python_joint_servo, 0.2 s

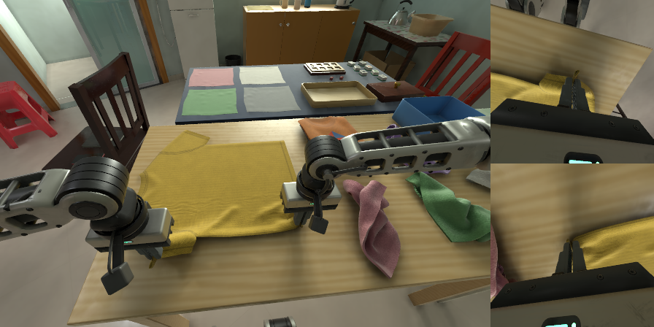R joints 84 48 -107 121 -105 74 -103, 344 -166 792, -1 0 -100, 1 100 0, 5. L joints 61 51 -78 137 70 -96 82, 284 157 832, 0 0 -100, 1 100 0, 4. Torso joints 360. Base. Head -6 46. Camera 120 -8 1234, 69 -7 -72, -10 -99 0
right.servo_j([1.470, 0.833, -1.872, 2.120, -1.826, 1.291, -1.796])
right.gripper.move(0.005)
left.servo_j([1.068, 0.887, -1.356, 2.386, 1.226, -1.668, 1.436])
left.gripper.move(0.004)
torso.move(0.360)
base.move(0.000, 0.000, 0.000)
head.move(-0.101, 0.798)

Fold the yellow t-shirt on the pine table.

right.servo_j([1.474, 0.820, -1.861, 2.075, -1.767, 1.304, -1.842])
right.gripper.move(0.006)
left.servo_j([1.091, 0.873, -1.337, 2.345, 1.264, -1.679, 1.408])
left.gripper.move(0.006)
